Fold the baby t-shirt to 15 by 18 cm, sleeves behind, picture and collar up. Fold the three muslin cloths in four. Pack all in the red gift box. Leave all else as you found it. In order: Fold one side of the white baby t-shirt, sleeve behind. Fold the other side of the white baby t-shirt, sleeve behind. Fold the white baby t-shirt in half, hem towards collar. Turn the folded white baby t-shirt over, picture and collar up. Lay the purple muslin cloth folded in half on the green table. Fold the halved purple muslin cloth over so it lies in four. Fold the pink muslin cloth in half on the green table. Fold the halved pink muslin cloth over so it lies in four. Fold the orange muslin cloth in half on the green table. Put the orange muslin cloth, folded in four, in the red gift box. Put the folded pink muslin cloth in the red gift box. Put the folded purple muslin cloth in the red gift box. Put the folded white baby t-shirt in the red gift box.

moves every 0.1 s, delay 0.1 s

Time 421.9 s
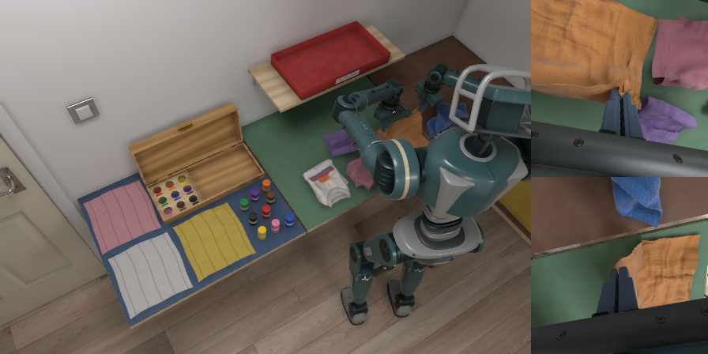C557 R674862575500600499551499414002e729795524 L631861547507599487414500449002e573786505

L500500500
hold
hold
hold
R502501494501500501500 L501501495501501500500
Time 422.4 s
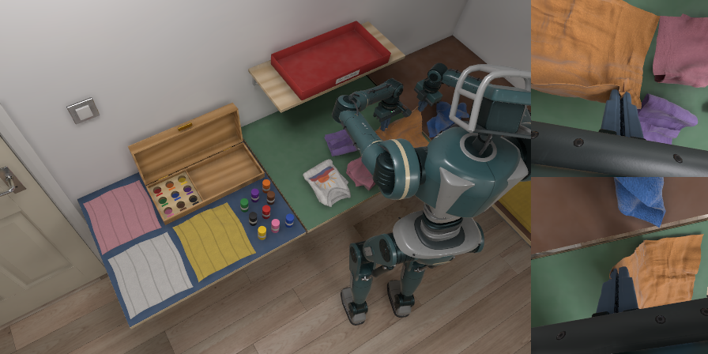C557 R674862576500600499551499414002e728795524 L630861547507599488414500449002e573786505

R504501488502501501500 L502501491502501501500
R506502482503502502500 L502503487503502502500
R507504478504502503500 L503504484504502503500
R507505476504502503500 L505506482505502503500
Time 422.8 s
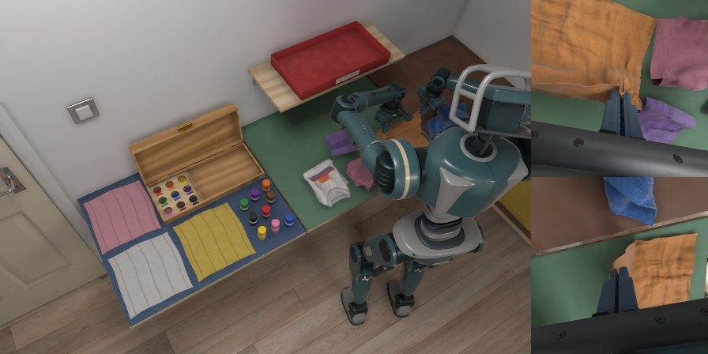C557 R676863570498600503550504413002e734796522 L631862543505599491413500451002e572786505

R508506476504502502500 L505507482505502503500e497498499
R508508477503502502500 L505510482505503503500e499497500
R508511478503502502500 L506512482505503503500
R508513479503502502500 L507513482505502503500
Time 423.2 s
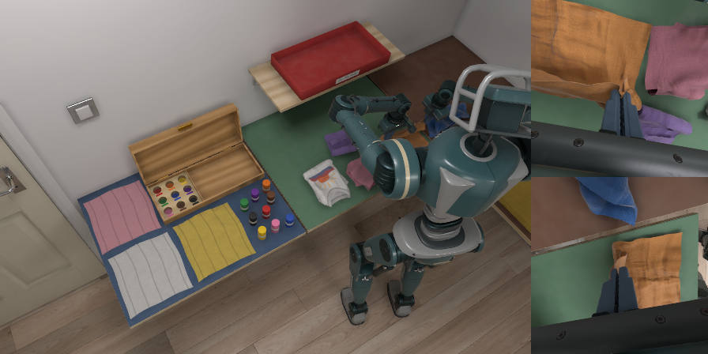C557 R679866560495599509547511412002e745798517 L633866535500600499411500454002e570785504

R507513480504502502500e516502489 L506514483505501502500
R506515482504501502500 L505515484505501502500
R506518483504501503500 L505516484505502503500
R506519483503501503500 L506517484505501503500
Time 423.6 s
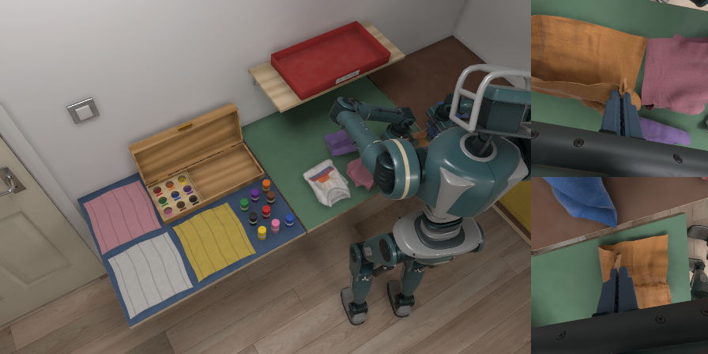C557 R682872552493599515544517412002e751799511 L636872528497600507410500456002e571787504

R506518483504500502500 L507518484505500502500
R506516485504500502500 L507517484505500502500
R506515486504500502500 L507516484504501502500
R505512489504500502500 L506513487503501502500
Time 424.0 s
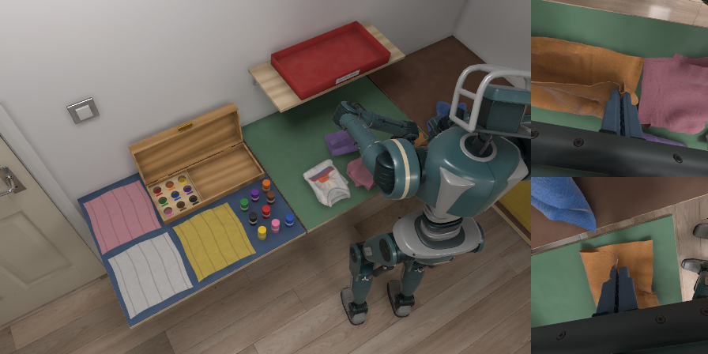C557 R685880545490597521543524413002e756802506 L638879521493599514410500456002e575792504

R504508492503500502500 L505509491503500501500
R502504496
hold
L500500500
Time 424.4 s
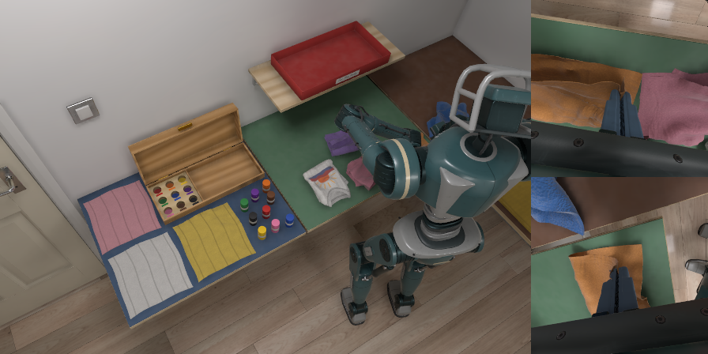C557 R686883542488596524542527414002e759804503 L640883518492598517410500457002e578795504

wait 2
R502501500501500500500 L501502500
R503502500 L503503501500500501500e506499502
R505504500502500501500 L505505501501500501500
R505505500503500501500 L506505502
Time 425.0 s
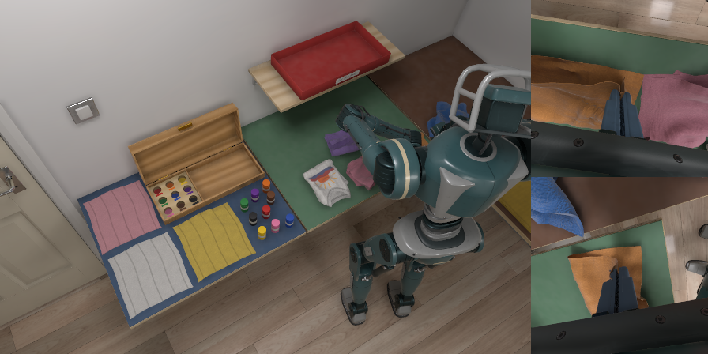C557 R687883542488596525542528414002e759804502 L641884518491598518410500457002e579795504

R505505500503500502500 L506507501501500501500
R504504500 L506507501
R504504500502500501500 L506507500501500500500
R504505499502500501500 L505507500501500500500
